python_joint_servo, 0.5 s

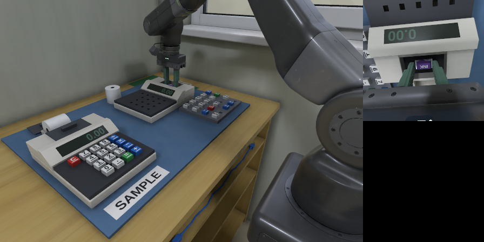R joints 15 58 57 0 66 -107, 669 -225 65, 0 0 -100, 100 4 0, 37. Torso joints 414. Base. Camera 113 409 377, 54 -68 -50, -78 -62 1
arm.servo_j([0.254, 1.012, 0.987, 0.002, 1.144, -1.868])
arm.gripper.move(0.037)
torso.move(0.414)
base.move(0.000, 0.000, 0.000)

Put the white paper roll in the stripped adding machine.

arm.servo_j([0.204, 0.962, 0.998, -0.071, 1.164, -1.820])
